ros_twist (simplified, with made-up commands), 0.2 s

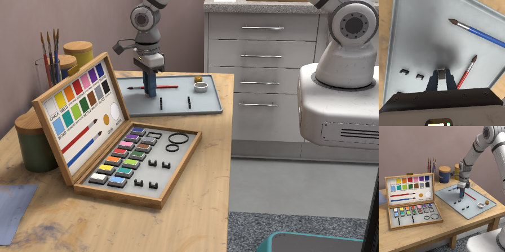R 598 -27 21, -1 0 -100, 65 -76 0, 18. Base. Camera 256 1203 562, 16 -87 -46, -98 -18 -1

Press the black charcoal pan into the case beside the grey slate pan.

twist: {linear: {x: 0.001, y: 0.000, z: 0.009}, angular: {x: 0.00, y: 0.00, z: 0.00}}
gripper: {position: 0.000}
cmd_vel: {linear: {x: 0.000, y: 0.000}, angular: {z: 0.00}}
